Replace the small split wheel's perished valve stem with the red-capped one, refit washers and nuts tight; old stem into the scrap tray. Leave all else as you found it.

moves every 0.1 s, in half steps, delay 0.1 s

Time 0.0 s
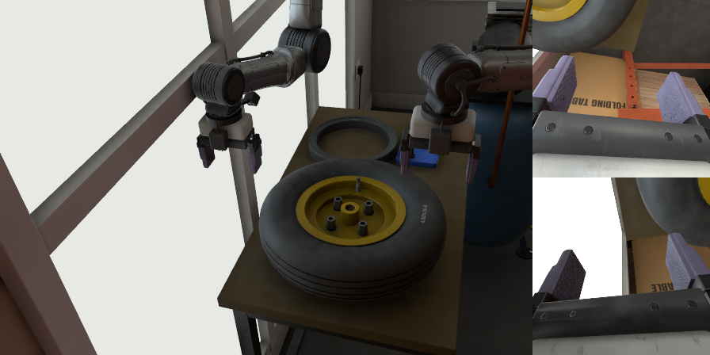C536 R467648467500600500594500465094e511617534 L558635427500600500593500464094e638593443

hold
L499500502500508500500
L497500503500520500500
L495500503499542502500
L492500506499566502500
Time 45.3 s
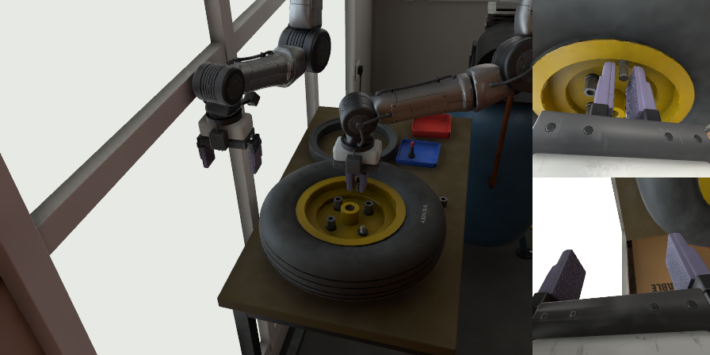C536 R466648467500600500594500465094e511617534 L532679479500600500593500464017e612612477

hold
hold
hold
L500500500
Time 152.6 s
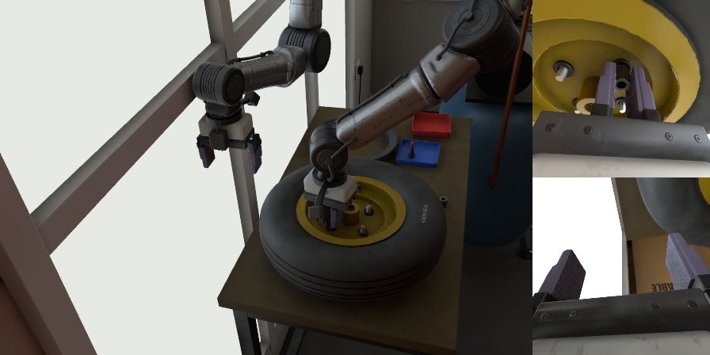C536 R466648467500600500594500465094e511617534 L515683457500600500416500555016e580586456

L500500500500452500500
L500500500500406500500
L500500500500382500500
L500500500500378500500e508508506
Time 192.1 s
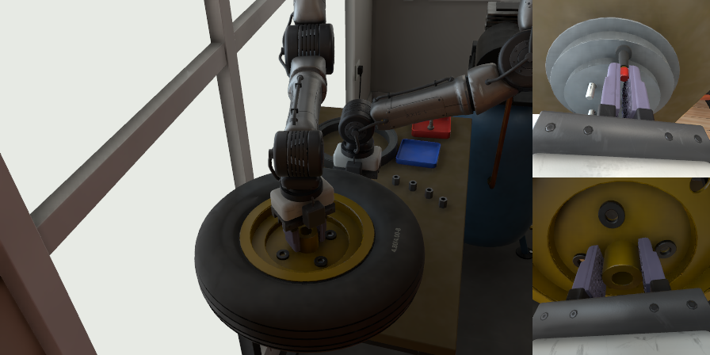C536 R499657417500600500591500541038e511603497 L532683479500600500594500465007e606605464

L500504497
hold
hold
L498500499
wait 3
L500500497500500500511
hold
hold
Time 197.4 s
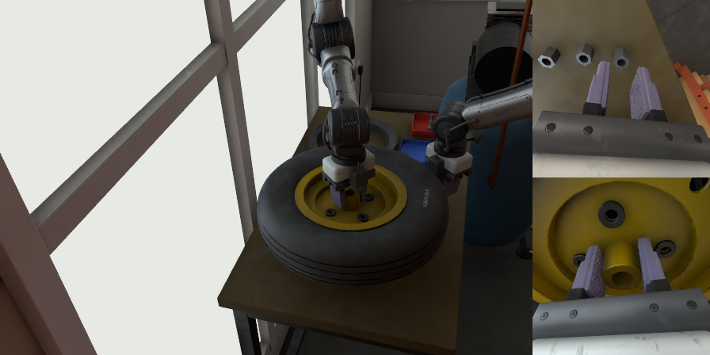C536 R525675463500600500591500541038e528618543 L586696491500600500543500410026e642602455

R498492499
R498492499
hold
R498494499
R500498500
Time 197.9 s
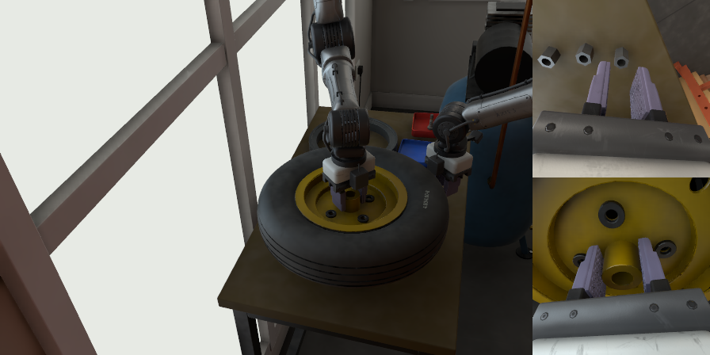C536 R525676463500600500591500541038e528618543 L586696491500600500543500410026e642602455

R500502500
R500504500
R498508499
R498508499
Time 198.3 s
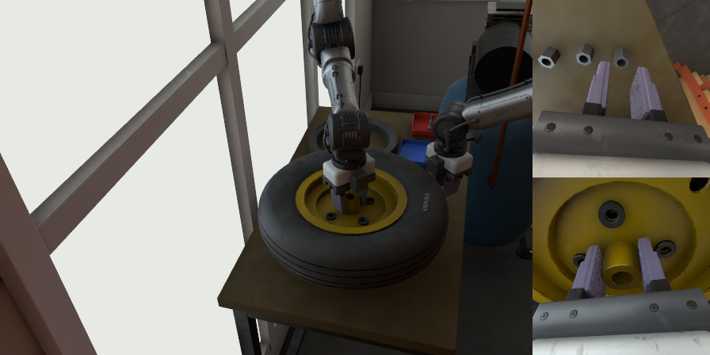C536 R525678463500600500591500541038e528618543 L586696491500600500543500410026e642602455

R498508499
R500506497
R500506497
R500508497
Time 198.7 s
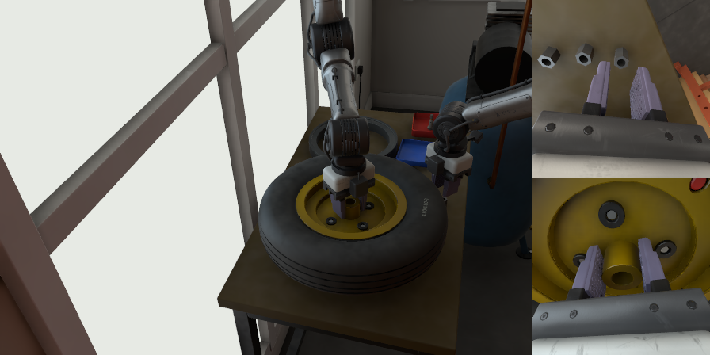C536 R525682463500600500591500541038e528618543 L586696491500600500543500410026e642602455

R498510499
R498510499
R498506499
R500502497
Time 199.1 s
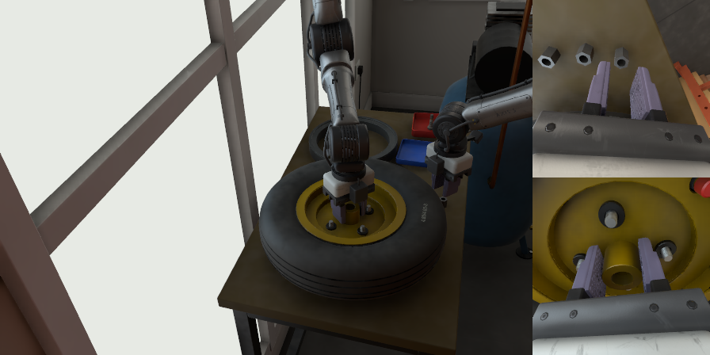C536 R525685463500600500591500541038e527618542 L586696491500600500543500410026e642602455

R498498499
hold
hold
R500492497
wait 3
R500500497500500500510 L500510497
R500500497500500500509 L500522497
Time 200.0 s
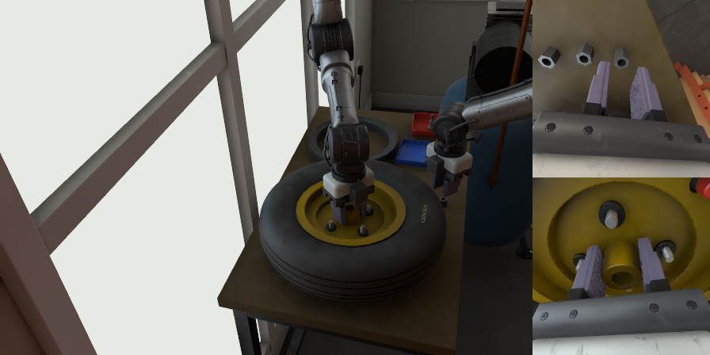C536 R525685463500600500591500541038e527618542 L586696491500600500543500410026e642602455

L498536499
R500500500 L498540499500498500500
L502536501
L502524501
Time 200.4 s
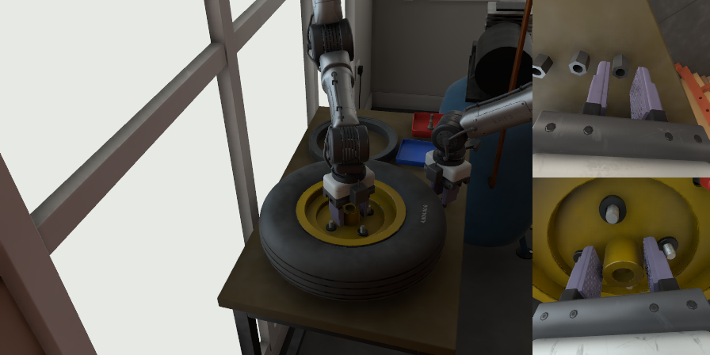C536 R525685462500600500591500541048e527618541 L586702490500600500543500410026e640604458

L500512500
hold
hold
L501500498500500500474
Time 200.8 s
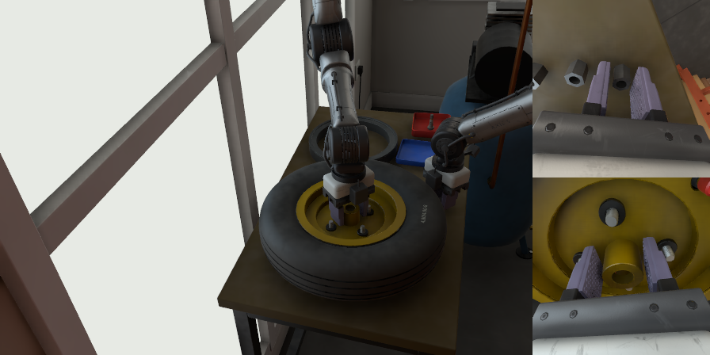C536 R525685463500600500591500541047e527618541 L586706490500600500544500410026e639605460

hold
hold
hold
hold
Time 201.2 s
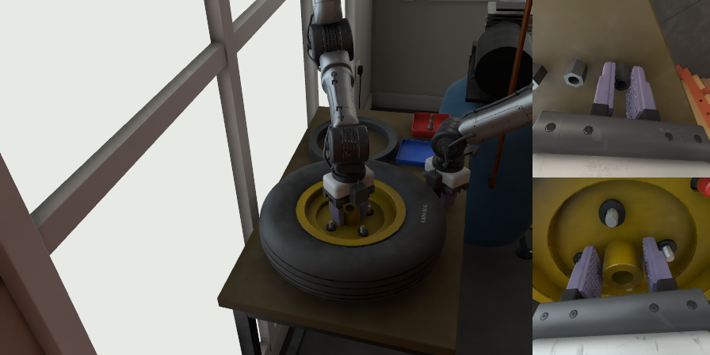C536 R525685463500600500591500541047e527618541 L586706490500600500544500410016e639605460

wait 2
R500494500
R500484500
R497466500
R494450498500500500540
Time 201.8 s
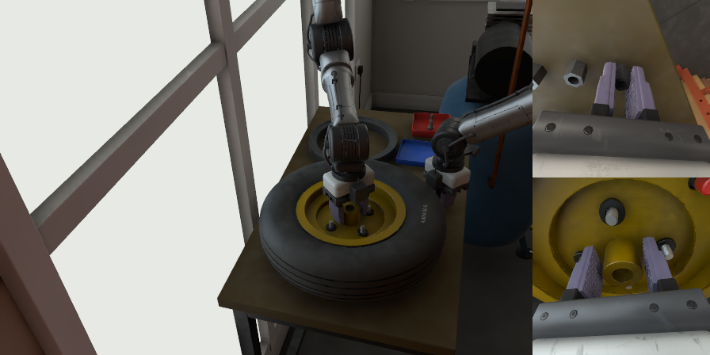C536 R525684463500600500591500541047e527618542 L586706490500600500544500410016e639605460

R485438490500500500540
R472434481500500500540
R452434470500500500540
R436440461500500500540
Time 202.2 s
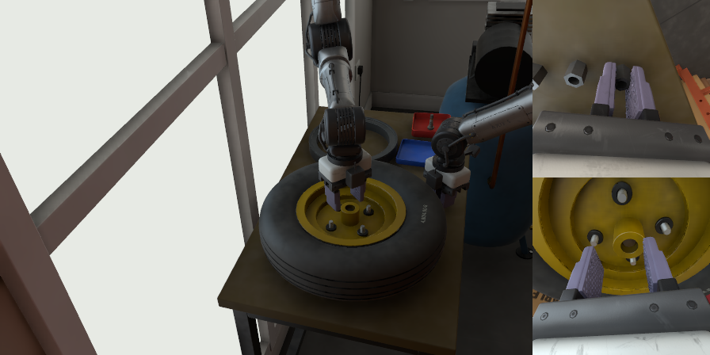C536 R522672461500600500591500541052e526618542 L586706490500600500544500410016e639605460

R425446452500500500533
R418450448
R414452447
R412452446
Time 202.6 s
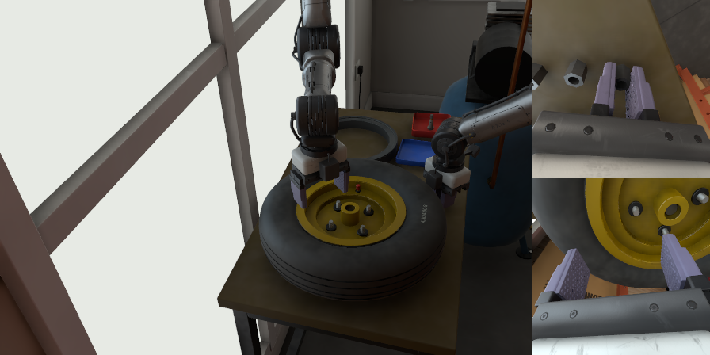C536 R508661452500600500591500541088e518617533 L586706490500600500544500410016e639605460

R414452447
R418454448
R425460455
R439466461
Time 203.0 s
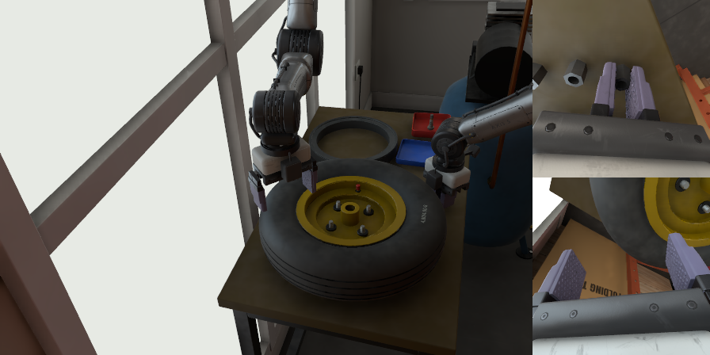C536 R490651441500600500591500541094e506613521 L586706490500600500544500410016e639605460

R457474474
R472482484
R487492491
hold
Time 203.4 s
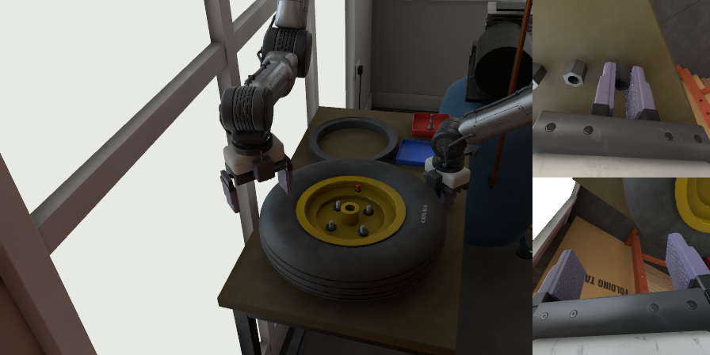C536 R480645435500600500591500541094e500610513 L586706490500600500544500410016e639605460

hold
hold
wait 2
R502502504 L500500503
hold
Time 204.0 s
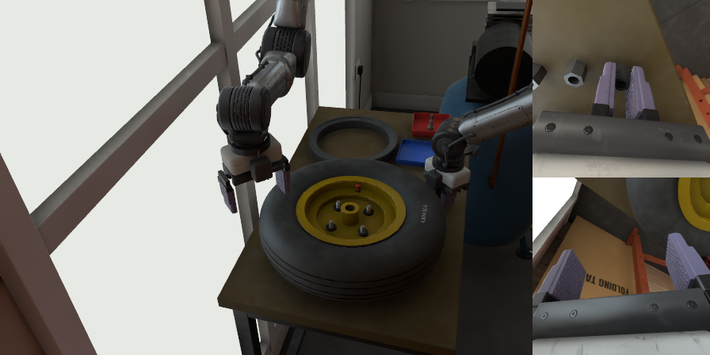C536 R479645434500600500591500541094e499609513 L586706490500600500544500410016e639605460

hold
hold
L501500498
L502498501
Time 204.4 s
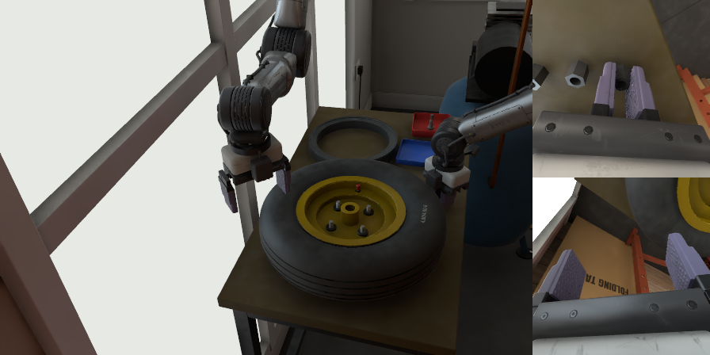C536 R480645435500600500591500541094e500610513 L586706491500600500544500410016e639605460

L502486501
L500470500
L500446497e516480472
L498426499500498500500e520474464
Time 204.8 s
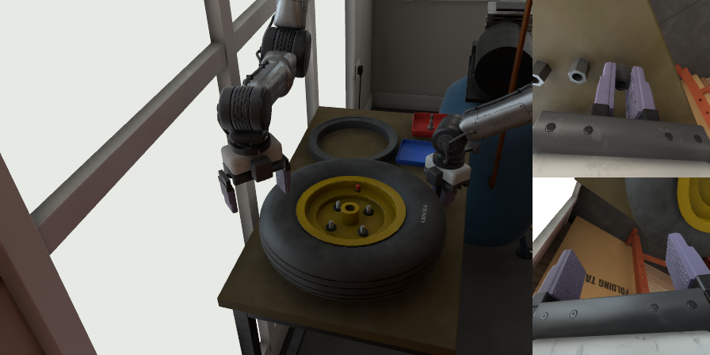C536 R480645435500600500591500541094e500610513 L586703491500600500544500410016e641604459

L491406495500486500500e526472467
L479398490500470500500e525476477
L460402482500444500500e518488489
L444416473500420500500e506502505
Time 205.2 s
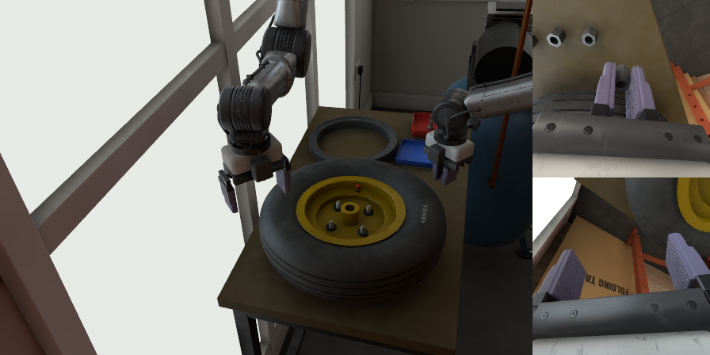C536 R480645435500600500591500541094e500609513 L585685490500600500552500415016e646599453

L431438467500400500500e493518520
L425460465500388500500e479528534
L421482464500384500500e468536544
L422494462500386500500e458536549
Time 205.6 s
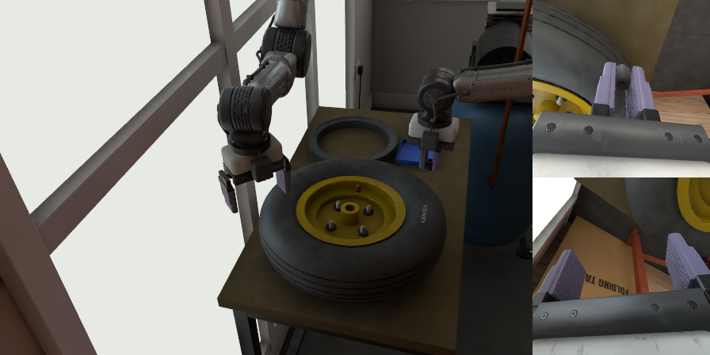C536 R480645435500600500591500541094e500610513 L572671483500600500594500465016e645602456

L422500462500384500500e453536552
L422500462499384502500e446534554
L423502464499384502500e439530556
L426504463500386500500e433526554
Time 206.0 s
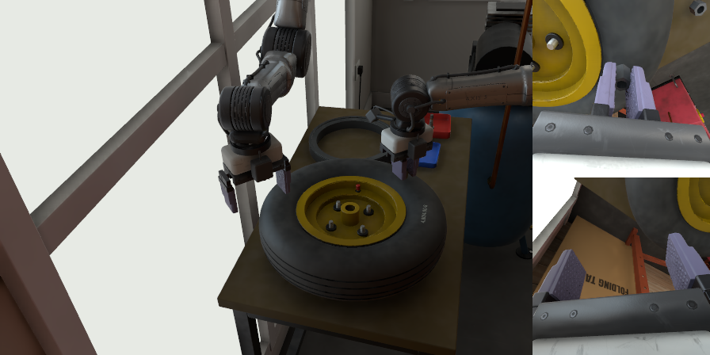C536 R480645435500600500591500541094e500610513 L556671476500600501589500545016e635609466

L429510466498396499500
L437516470497408500500e430522569
L453518478499430502500e442518574
L471518488499454502500e457512560
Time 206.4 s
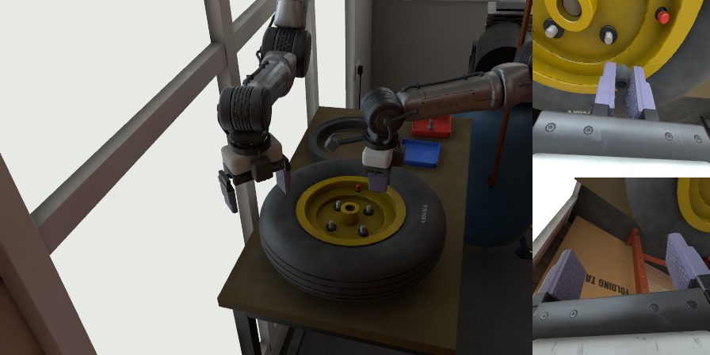C536 R480645435500600500591500541094e500609513 L541672468500600500535500594016e621614478

L485512493497478500500e476506532
Le490502512
hold
hold
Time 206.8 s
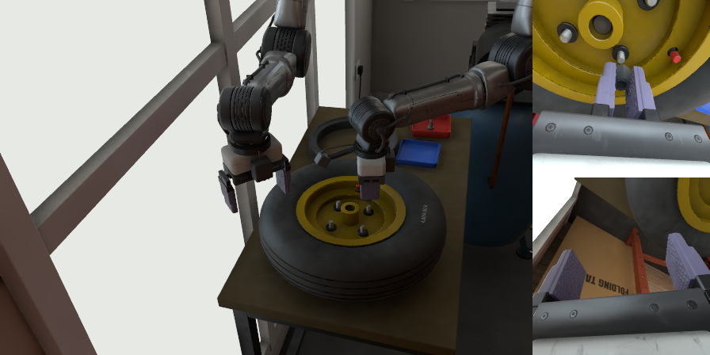C536 R480645435500600500591500541094e500609513 L537675467500600500513500599016e615615486

L500506500
L501514498e495504515
L501524498e491504523
R500500500 L502528501e489502519
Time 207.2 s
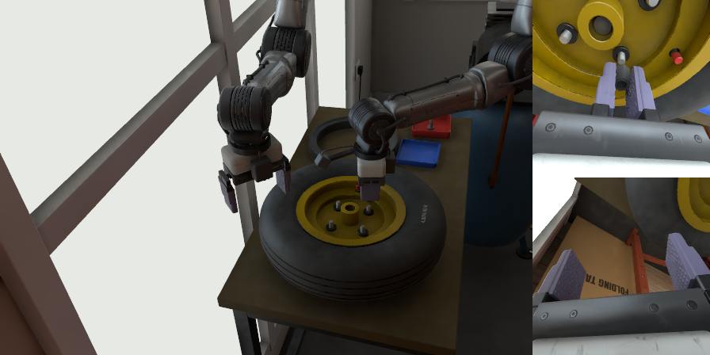C536 R480645435500600500591500541094e500609513 L537676467500600500514500599016e615615487

L499524502
L500518500
L500512500
L500508500
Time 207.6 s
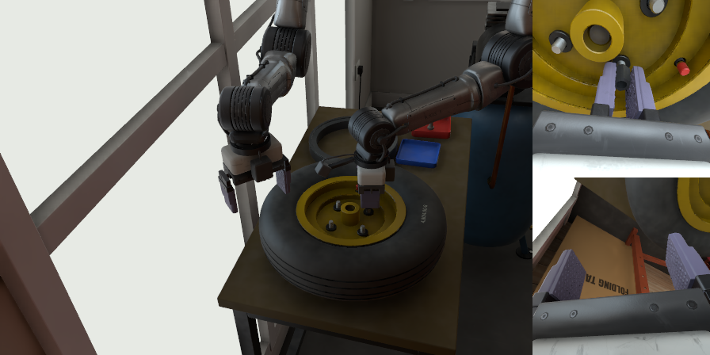C536 R480645435500600500591500541094e500609513 L537681467500600500514500599016e613616490

L500504500
hold
hold
L500502500500548500500
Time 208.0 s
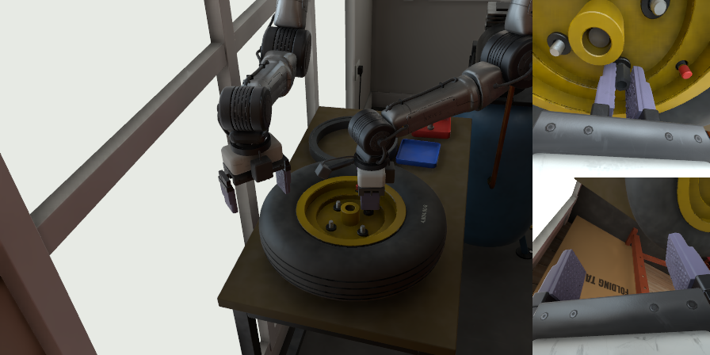C536 R480645435500600500591500541094e500609513 L537682467500600500514500599016e613615490

L500502500500598500500
L500502500500622500500e510486433
L500502500500624500500
L499502502500624500500
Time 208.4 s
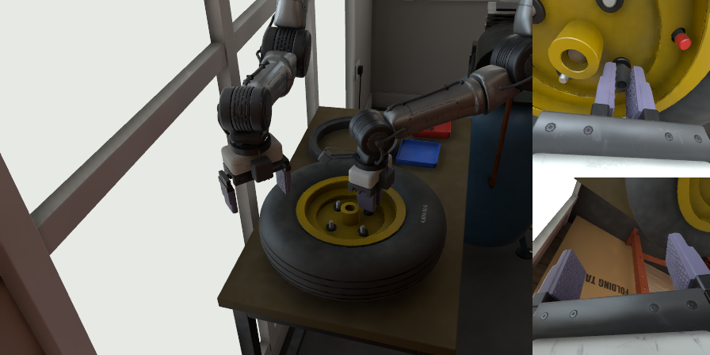C536 R480645435500600500591500541094e500609513 L537682466500600500571500570016e614614482

L500502503500624500500e498478441
L500502503500624500500
L500502503500624500500
L502502504500624500500e489472448
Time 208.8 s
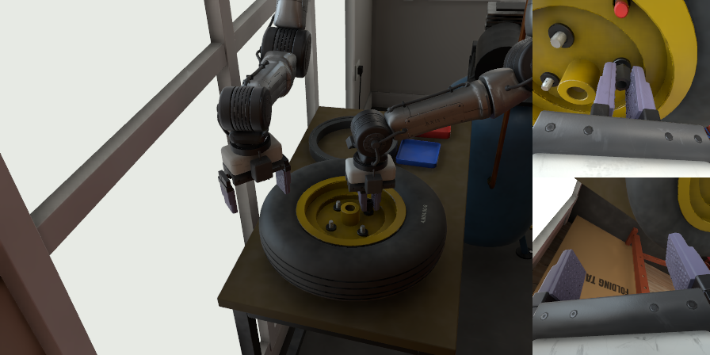C536 R480645435500600500591500541094e500609513 L537682466500600500599500490016e614609470

L502502504500622500500
L503502503500622500500
L503502503500624500500e482470456
L503502503500624500500
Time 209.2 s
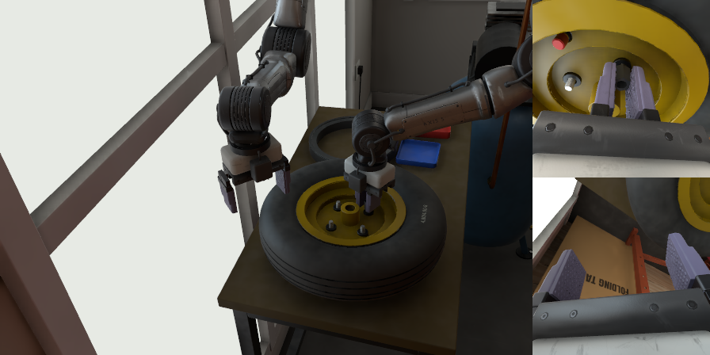C536 R479645435500600500591500541094e500609513 L536682466500600500556500417016e612604460

L503502503500624500500
L503502503500622500500e477466462
L504502501500624500500
L504502501499624502500
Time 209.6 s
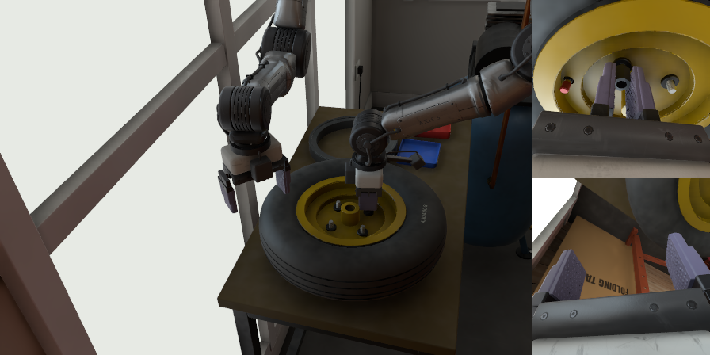C536 R479645435500600500591500541094e500609513 L536682467500600500472500404016e607597452

L504502501499624502500
L504500501500624500500e470464474
L503500500500622500500
L503500500499622502500
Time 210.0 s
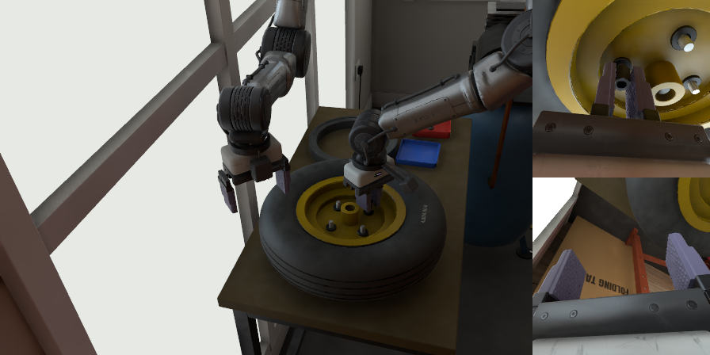C536 R479645435500600500591500541094e500610513 L537682467500600500408500461016e601590446

L503500500499624502500e465464483
L503500500500624500500
L501500498500624500500
L501500498499622502500
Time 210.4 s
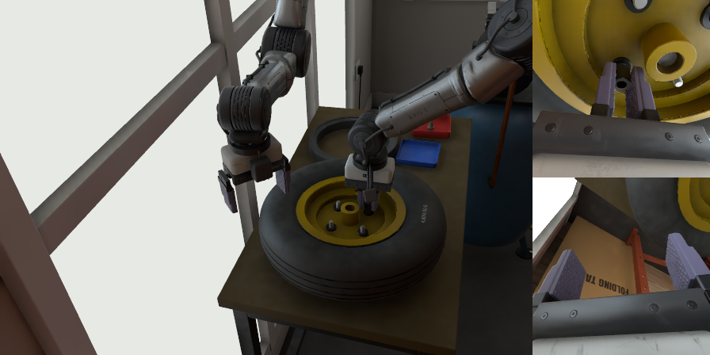C536 R479645435500600500591500541094e500609513 L537682467500600500411500545016e594583443

L501500498499620502500e483484496
L500500500500618500500e496496499
L500500500500618500500
L500500500502620501500
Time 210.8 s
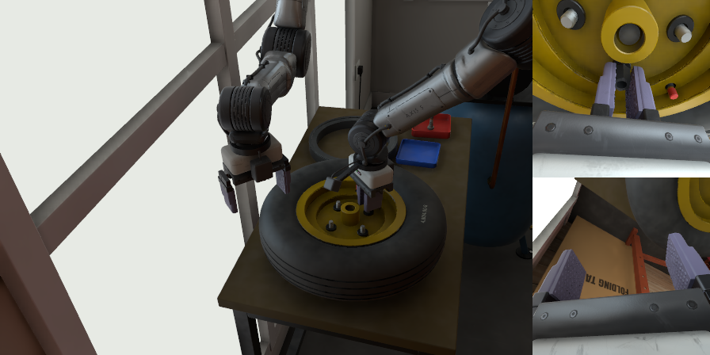C536 R480645435500600500591500541094e500609513 L537683467500600500475500597016e590579441

L499500502502618501500
L499500502502584501500
L499500502502538501500
hold
